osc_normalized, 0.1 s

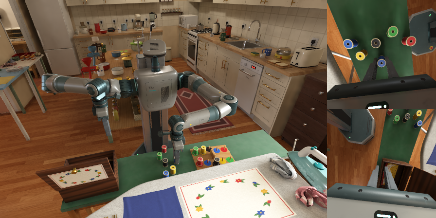R 455 -368 1036, 0 1 -100, 100 1 0, 20. L 565 -26 830, 0 0 -100, -99 13 0, 29. Base. Camera 1237 -273 1633, -81 22 -54, 28 96 -3

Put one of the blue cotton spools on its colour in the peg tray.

[0.000, 0.000, 0.000, 0.000, 0.000, 0.000, 0.69, -0.001, 0.002, 0.031, 0.000, 0.000, 0.000, 0.60, 0.000, 0.000, 0.000]
